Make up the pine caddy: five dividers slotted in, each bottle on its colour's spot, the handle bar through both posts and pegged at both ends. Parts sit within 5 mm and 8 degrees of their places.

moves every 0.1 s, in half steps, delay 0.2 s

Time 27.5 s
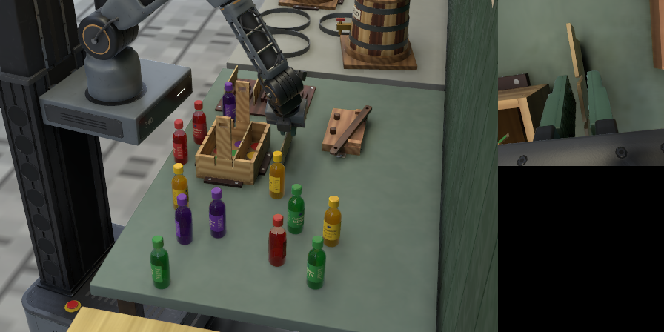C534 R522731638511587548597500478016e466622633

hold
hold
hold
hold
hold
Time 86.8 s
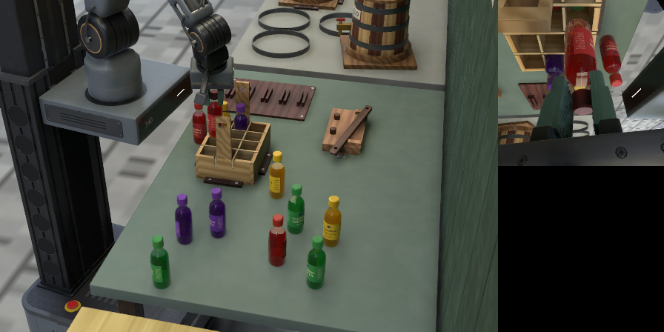C534 R476698617500596530400500502020e428596642

R570502568500518497500
R543506568500516497500
R521510554502512499500
R508508529
R503502508500502500500
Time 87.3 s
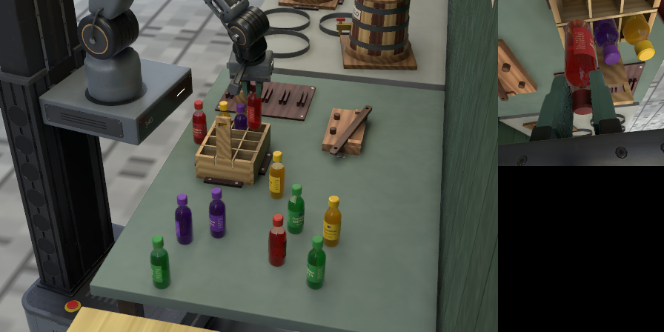C534 R500699630506596529402500521020e437599643

hold
hold
R500512500
R499524498
R499536498
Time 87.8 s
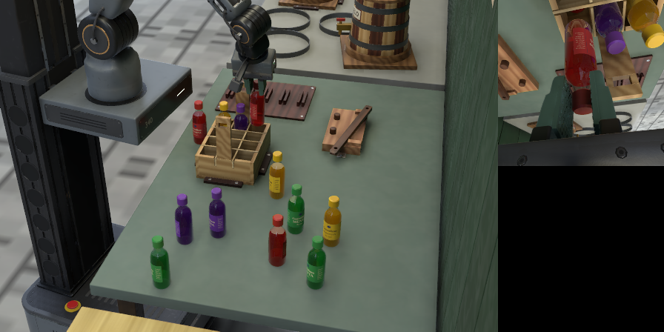C534 R501700633507595529403500524020e437599644

R500546500
R500556500
R500560500500500500510
R500544500500500500509
R500522500
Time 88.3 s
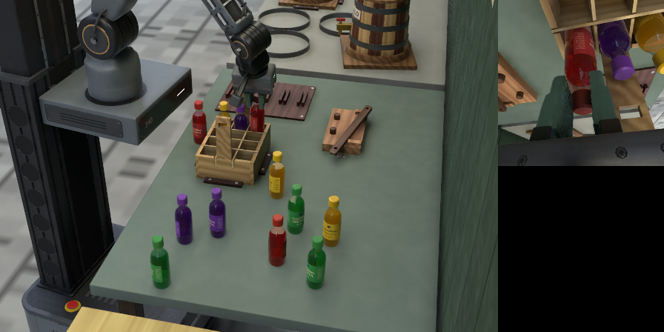C534 R501709633507595529403500524020e444602641

R498508501
hold
hold
hold
hold
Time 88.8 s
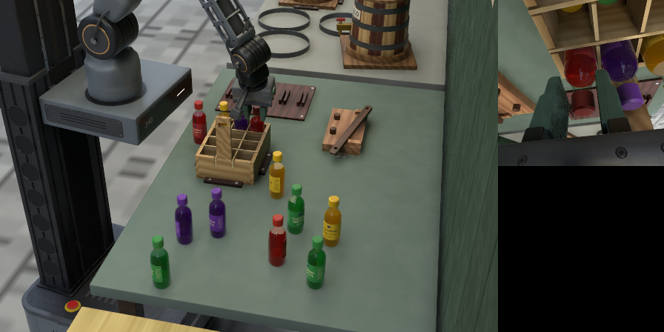C534 R501718633507595529403500523029e448605640

R502476499
R501452494
R505454472496500501500
R511472446490500503509
R520486417485500503500
R523494398483500504500
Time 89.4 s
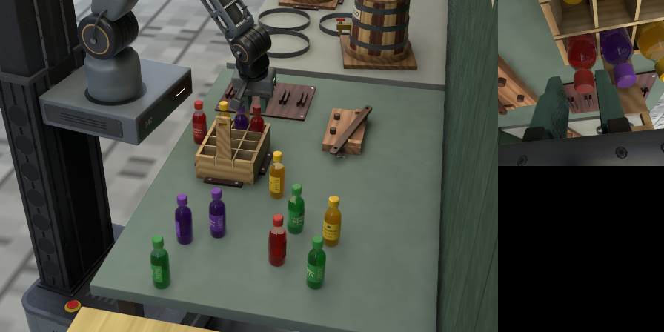C534 R502710631507596528403500523029e444602641

R524500389482500506500
R524502389481500504500
R523502388481500504500
R523502391481500504500
R520502410485500503500
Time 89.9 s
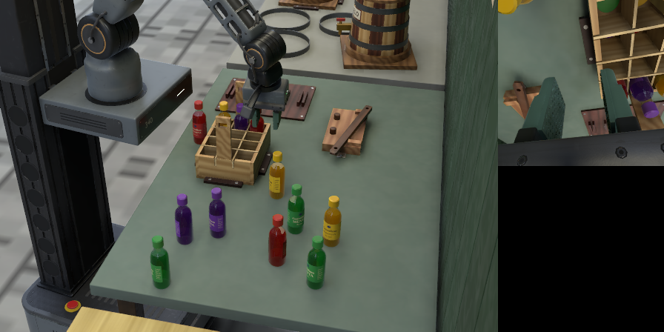C534 R507708606503599514403500524038e448607632

R516502432487500502500
R508500463
hold
R500500500
hold
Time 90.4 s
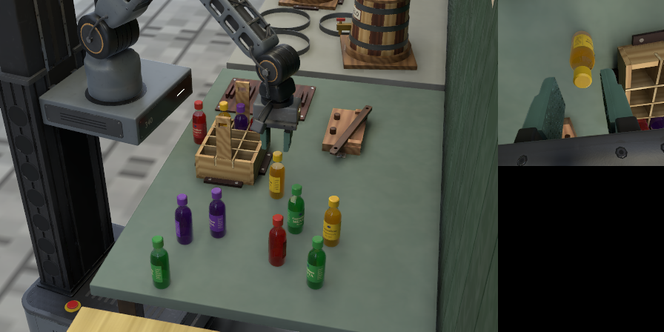C534 R512708582500600500403500524038e453614624

hold
hold
R503524515
R507544527
R507542520
R502528506500500500479
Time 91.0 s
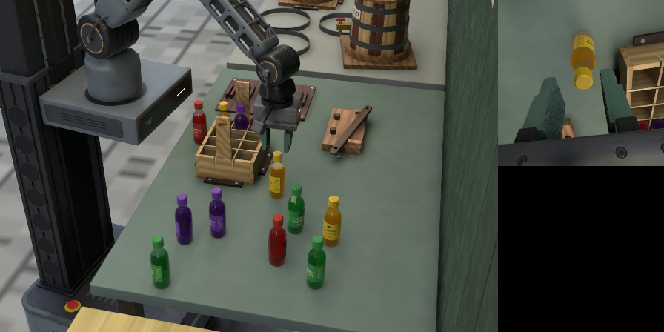C534 R512709582500600499403500524038e454615624

R498520501
R500516500
R500510500
hold
hold
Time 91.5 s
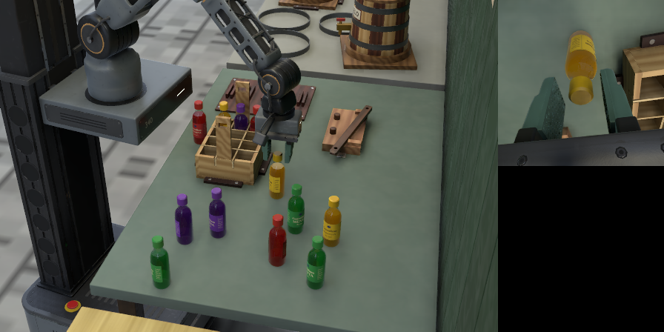C534 R513718586500600500403500524034e457618624

R500498500500500500494
hold
hold
R500478500
R498456504
R491442526
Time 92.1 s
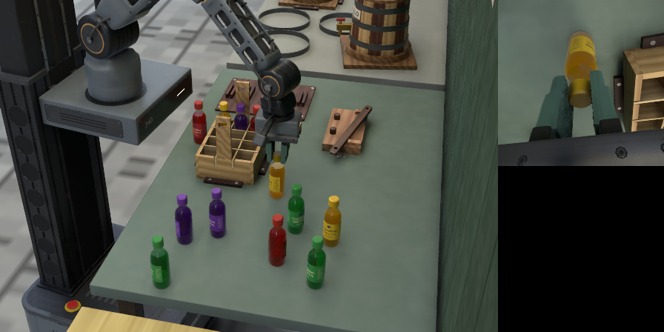C534 R513718586500600500403500524020e457618623

R483438549
R478440565
R473450573
R471466580
R470482585
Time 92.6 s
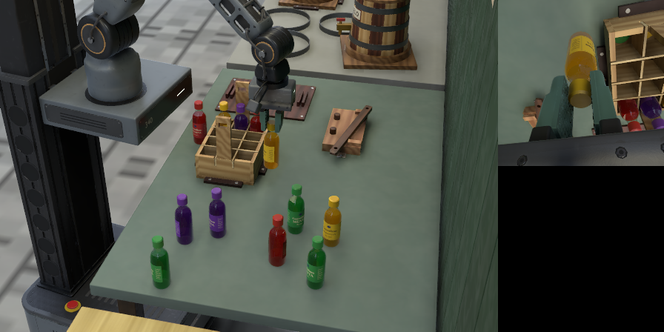C534 R509703597500600499403500524020e449608632

R469492588
R470498585
R475500569
R483500549
R491500526
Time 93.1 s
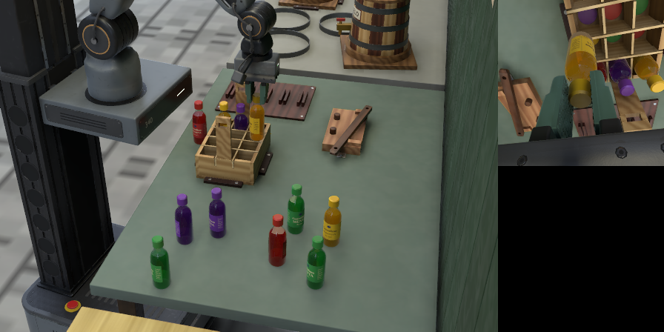C534 R501699620500600499403500524020e438599644

hold
hold
hold
R499510498
R499524498
R502536499
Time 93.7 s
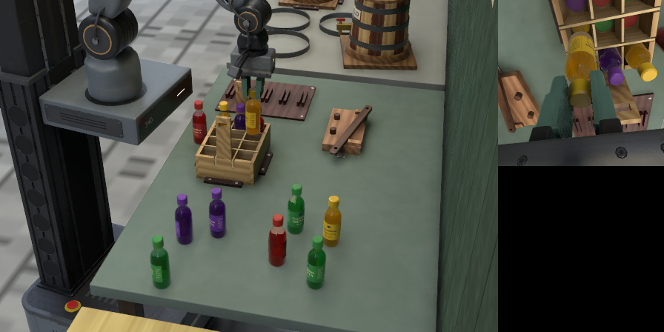C534 R499699625500600500403500524020e435598647

R500546500
R500556500
R500558500500500500510
R500544500500500500508
R500524500
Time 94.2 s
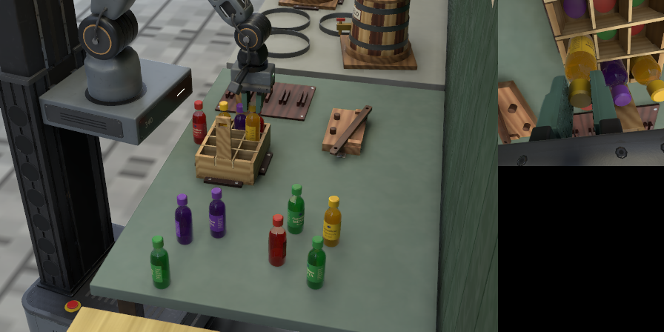C534 R499710625500600500403500524020e442601644

hold
R500500500
R500500500
hold
hold
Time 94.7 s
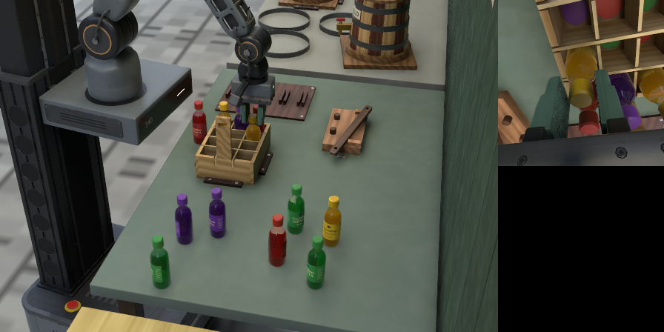C534 R499717625500600500403500524028e447603643

hold
R500476500
R499452496
R501454474497496500500
R507470448496494501509
R512486420494492502500
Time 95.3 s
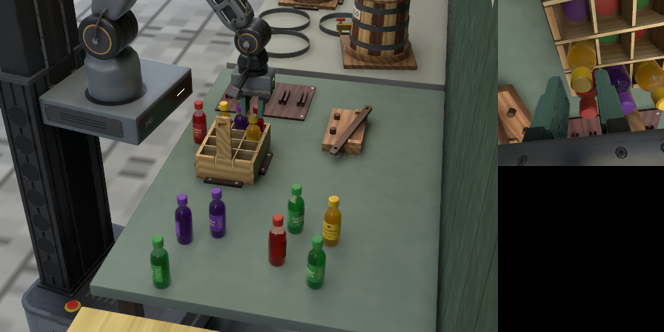C534 R499710624500600499403500523028e443601644

R513496400492488503500
R514500389490486503500
R515502386488488501500
R515502386488488501500
R516502388490486500500
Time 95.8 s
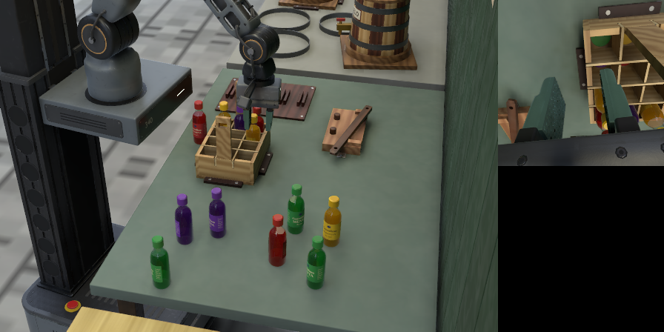C534 R502707602499600493401500514037e445604636

R516502388490486500500
R513500388488488501500
R514500389488488501500
R516502388490486500500
R518502387489486498500
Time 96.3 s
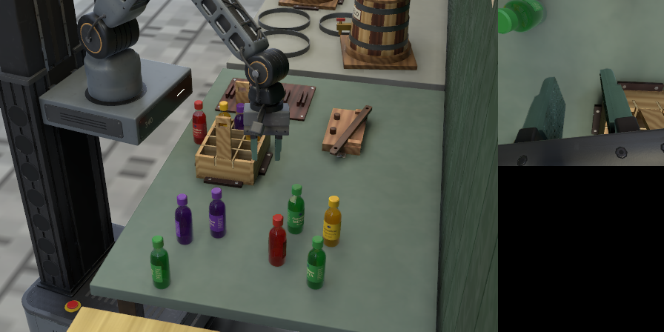C534 R506708567499599483400500501037e450613623

R516502388489488498500
R516502388489488498500
R517502392489488498500
R514502409492490499500
R510500431494492499500
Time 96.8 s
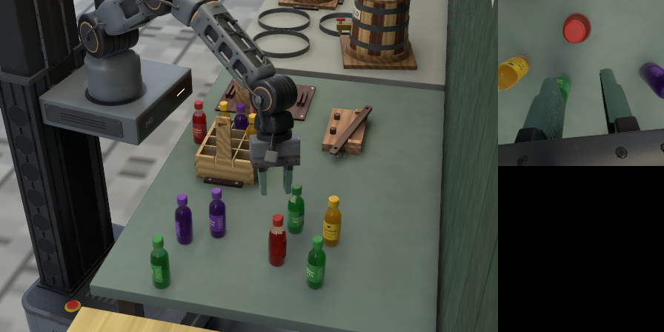C534 R510708536503597474401500489037e455628608

R506500464494494499500
hold
hold
hold
R499524513
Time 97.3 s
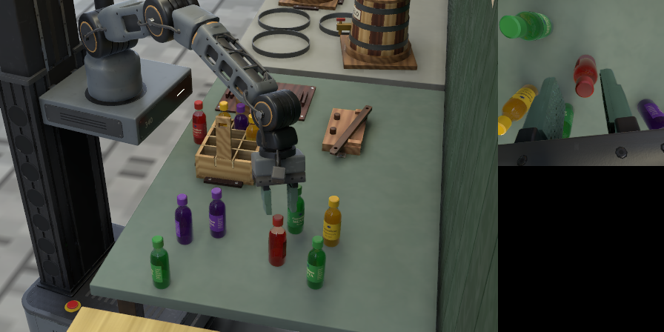C534 R512708524504595470401499484037e456640601

R497544524502502499500
R497542517
R499530506500500500479
R498522501
R500516500
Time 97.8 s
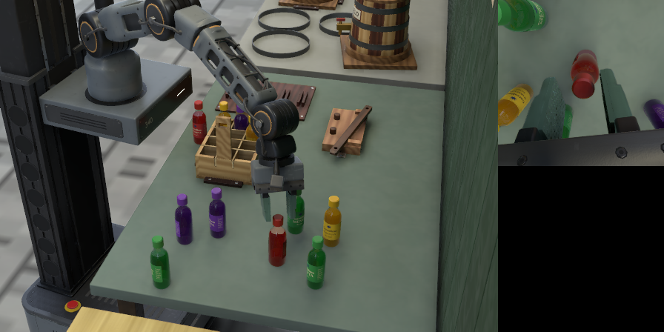C534 R512716527505596471401500485037e457639602

hold
R500502500
hold
hold
hold
